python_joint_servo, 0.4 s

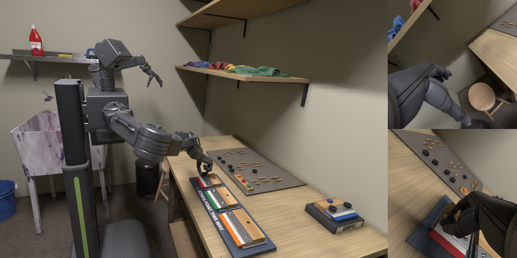R joints 99 80 -120 130 41 -55 70, 441 -296 57, 0 0 -100, 100 -2 0, 9, tips 12 24 105, 14 54 105, 5 37 59, -8 35 53, -18 33 48. L joints 39 119 -16 109 115 -69 10, 379 449 372, 0 0 -100, -100 0 0, 81, tips 13 10 103, 18 -89 104, 3 -90 105, -11 -90 102, -24 -88 86. Torso joints 668. Base. Camera 27 -1065 559, 39 87 -31, 92 -40 6
right.servo_j([1.722, 1.395, -2.088, 2.276, 0.712, -0.954, 1.222])
right.gripper.move(0.009)
right.move_thumb(0.012, 0.024, 0.105)
right.move_index(0.014, 0.054, 0.105)
right.move_middle(0.005, 0.037, 0.059)
right.move_ring(-0.008, 0.035, 0.053)
right.move_little(-0.018, 0.033, 0.048)
left.servo_j([0.674, 2.076, -0.273, 1.901, 2.003, -1.209, 0.173])
left.gripper.move(0.081)
left.move_thumb(0.013, 0.010, 0.103)
left.move_index(0.018, -0.089, 0.104)
left.move_middle(0.003, -0.090, 0.105)
left.move_ring(-0.011, -0.090, 0.102)
left.move_little(-0.024, -0.088, 0.086)
torso.move(0.668)
base.move(0.000, 0.000, 0.000)

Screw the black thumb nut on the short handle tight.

right.servo_j([1.722, 1.396, -2.088, 2.276, 0.712, -0.955, 1.222])
right.gripper.move(0.017)
right.move_thumb(0.012, 0.019, 0.105)
right.move_index(0.012, 0.059, 0.105)
left.servo_j([0.675, 2.077, -0.273, 1.902, 2.003, -1.209, 0.173])
